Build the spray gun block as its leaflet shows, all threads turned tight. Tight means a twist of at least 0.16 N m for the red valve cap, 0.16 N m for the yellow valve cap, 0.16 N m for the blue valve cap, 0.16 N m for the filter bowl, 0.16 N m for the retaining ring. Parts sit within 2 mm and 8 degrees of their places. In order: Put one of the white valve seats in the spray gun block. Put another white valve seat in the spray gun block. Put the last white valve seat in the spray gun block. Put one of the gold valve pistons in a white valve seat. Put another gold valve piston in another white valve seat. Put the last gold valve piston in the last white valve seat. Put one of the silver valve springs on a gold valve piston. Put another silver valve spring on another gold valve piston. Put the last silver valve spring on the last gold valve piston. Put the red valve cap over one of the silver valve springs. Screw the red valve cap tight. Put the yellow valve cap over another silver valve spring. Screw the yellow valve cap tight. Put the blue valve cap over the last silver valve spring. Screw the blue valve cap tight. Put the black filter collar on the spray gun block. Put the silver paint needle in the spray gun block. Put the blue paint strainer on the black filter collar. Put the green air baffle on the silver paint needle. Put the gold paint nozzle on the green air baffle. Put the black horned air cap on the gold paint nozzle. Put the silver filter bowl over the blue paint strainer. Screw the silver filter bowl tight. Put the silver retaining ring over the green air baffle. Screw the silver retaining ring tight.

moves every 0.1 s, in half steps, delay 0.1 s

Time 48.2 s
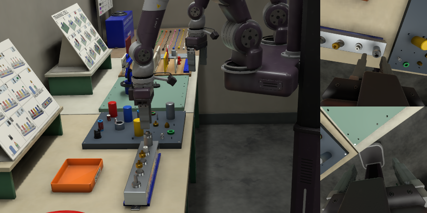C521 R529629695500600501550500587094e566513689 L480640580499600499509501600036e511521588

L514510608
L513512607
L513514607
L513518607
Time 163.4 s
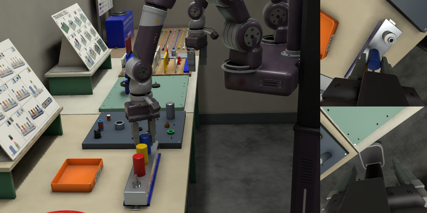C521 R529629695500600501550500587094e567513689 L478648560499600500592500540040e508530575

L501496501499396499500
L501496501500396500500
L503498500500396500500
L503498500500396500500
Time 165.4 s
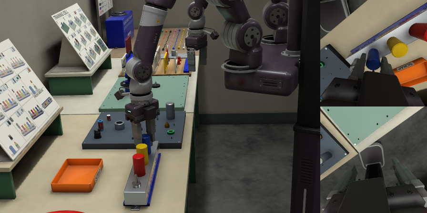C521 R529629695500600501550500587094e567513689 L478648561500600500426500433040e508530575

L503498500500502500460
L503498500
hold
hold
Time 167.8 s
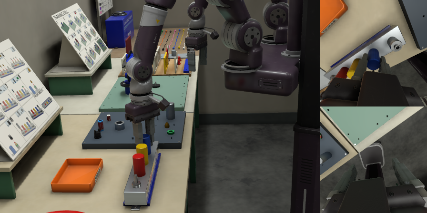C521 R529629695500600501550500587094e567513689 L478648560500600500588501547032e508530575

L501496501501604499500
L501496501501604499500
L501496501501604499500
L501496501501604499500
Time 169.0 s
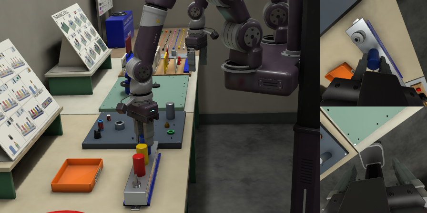C521 R529629695500600501550500587094e567513689 L478648560499600500566500425032e508530575

hold
hold
L503498500500494500500
L503498500500468500500
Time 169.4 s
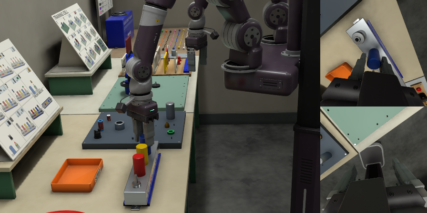C521 R529629695500600501550500587094e567513689 L478648561499600500567500426040e508530575

L503498500500440500500
L504498502500416500500
L504498502500402500500
L503498500500396500500
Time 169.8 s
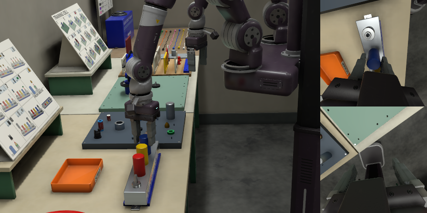C521 R529629695500600501550500587094e567513689 L478648561499600500593500464040e508530575

L503498500500396500500
L503498500500396500500
L503498500500396500500
L501496501500396500500
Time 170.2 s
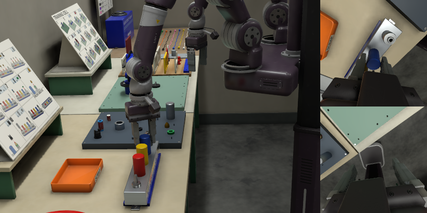C521 R529629695500600501550500587094e567513689 L478648560499600500592500539040e508530575

L501496501500394500500
L503498500500396500500
L503498500500396500500
L503498500500396500500
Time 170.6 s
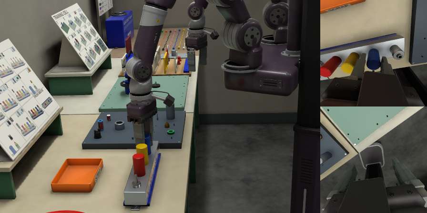C521 R529629695500600501550500587094e567513689 L478648560499600500539500592040e508530575

L501498501500396500500
L503498503500394500500
L504498502500394500500
L503498500500396500500
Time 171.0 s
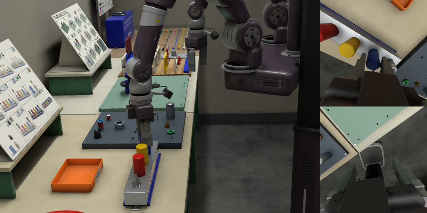C521 R529629695500600501550500587094e567513689 L478648561499600500463500593040e508530575

L503498500500396500500
L503498500500396500500
L503498500500396500500
L501496501500396500500
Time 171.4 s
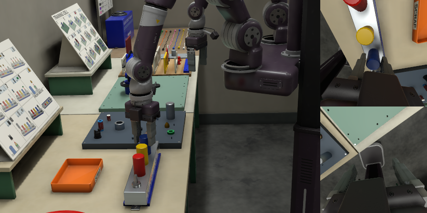C521 R529629695500600501550500587094e567513689 L478648560500600500405500532040e508530575

L501496501500396500500
L503498500500396500500
L503498500499398501500
L503498500499416501500
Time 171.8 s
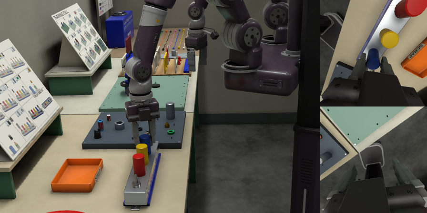C521 R529629695500600501550500587094e567513689 L478648560500600500410500457040e508530575

L501498501500442500500
L501498501500468500500
hold
hold
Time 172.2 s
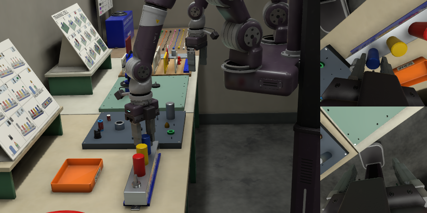C521 R529629695500600501550500587094e567513689 L478648560500600500425500434040e508530575

L503498500500500500460
hold
hold
hold
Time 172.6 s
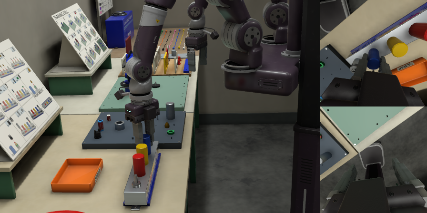C521 R529629695500600500550500587094e567513689 L478648561500600500425500433032e508530575

L503498500499506501500
L503498500500532500500
L501498499500560500500
L503498500501584501500
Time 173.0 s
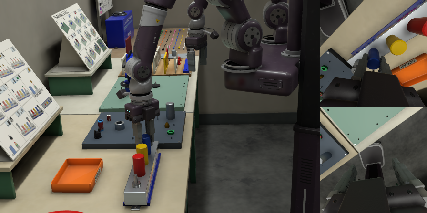C521 R529629695500600501550500587094e567513689 L478648561500600500416500446032e508530575

L501498499501598501500
L501498499500602500500
L500496500501604501500
L500496500501604501500
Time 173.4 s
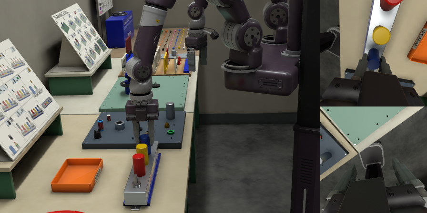C521 R529629695500600500550500587094e567513689 L478648561500600500401500513032e508530575

L500496500500606500500
L500496500500606500500
L500496500501604501500
L500496500501604501500
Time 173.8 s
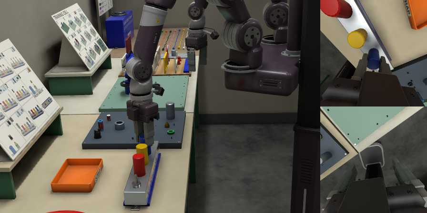C521 R529629695500600501550500587094e567513689 L478648561500600500447500585032e508530575

L500496500500604500500
L500496500500604500500
L500496500503604500500
L500496500501604499500
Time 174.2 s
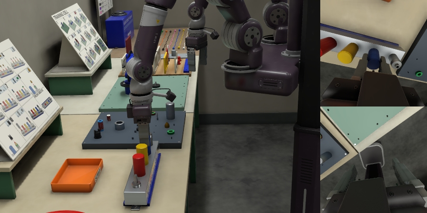C521 R529629695500600501550500587094e567513689 L478648560500600500511500599032e508530575

L500496500500606500500
L501496501500606500500
L501496501500604500500
L501496501501606499500
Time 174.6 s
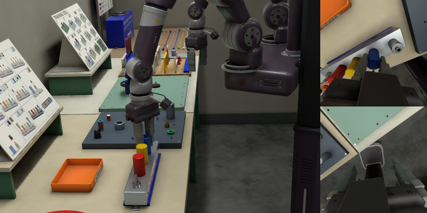C521 R529629695500600501550500587094e567513689 L478648560500600500577501563032e508530575

L501496501501606499500
L501496501501604499500
L501496501500604500500
L501496501500604500500
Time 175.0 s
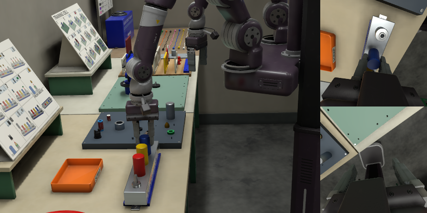C521 R529629695500600501550500587094e567513689 L478648560499600500600501491032e508530575

L501496501501600499500
L501496501501582499500
L501496501500562500500
L501496501500532500500
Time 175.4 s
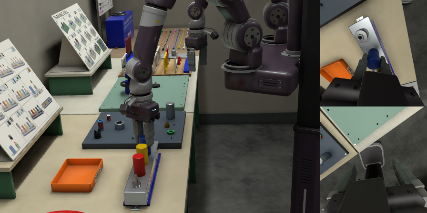C521 R529629695500600501550500587094e567513689 L478648560500600500573500431032e508530575

hold
hold
L501496501500500500510
L501496501500500500508
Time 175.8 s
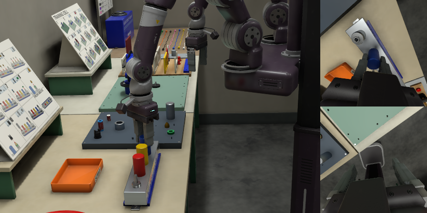C521 R529629695500600501550500587094e567513689 L478648560500600500566500425032e508530575

hold
hold
L503498500500494500500
L503498500500468500500
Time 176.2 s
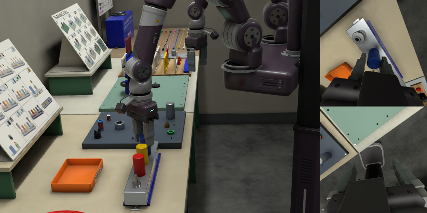C521 R529629695500600501550500587094e567513689 L478648560500600500567500426040e508530575

L504498502500438500500
L504498502500412500500
L503496500500396500500
L503496500500390500500
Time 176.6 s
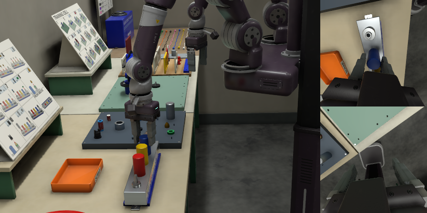C521 R529629695500600501550500587094e567513689 L478648561500600500594500467040e508530575

L503498500500390500500
L503498500500390500500
L503498500500388500500
L501498501499390499500
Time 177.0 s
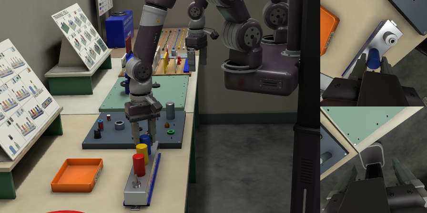C521 R529629695500600501550500587094e567513689 L478648560499600500583500555040e508530575

L501498501499390499500
L501498501500388500500
L504498502500390500500
L504498502500390500500
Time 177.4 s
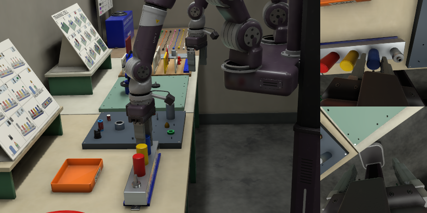C521 R529629695500600501550500587094e567513689 L478648560500600500527500596040e508530575

L503498500500388500500
L503498500500388500500
L503498500500390500500
L501498501500390500500
